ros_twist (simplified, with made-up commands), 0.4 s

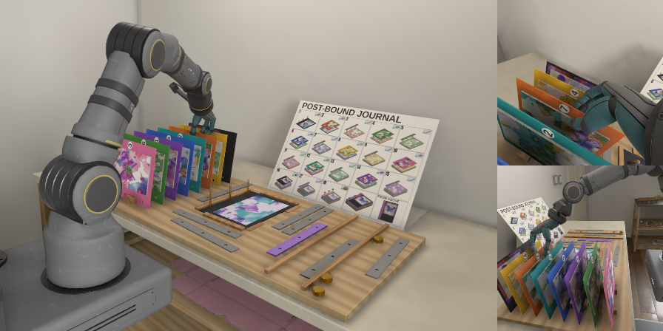R 563 250 989, -5 45 -89, 100 0 -6, 17, tips 13 24 105, 18 54 105, 4 54 105. Base. Camera -279 -631 1254, 75 60 -28, 64 -77 5

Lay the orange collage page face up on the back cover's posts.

twist: {linear: {x: 0.001, y: 0.002, z: -0.002}, angular: {x: 0.00, y: 0.00, z: 0.00}}
gripper: {position: 0.009}
thumb: {thumb_x: 0.000, thumb_y: 0.015, thumb_z: -0.003}
index: {index_x: 0.000, index_y: -0.008, index_z: 0.000}
middle: {middle_x: 0.000, middle_y: -0.010, middle_z: -0.002}
cmd_vel: {linear: {x: 0.000, y: 0.000}, angular: {z: 0.000}}
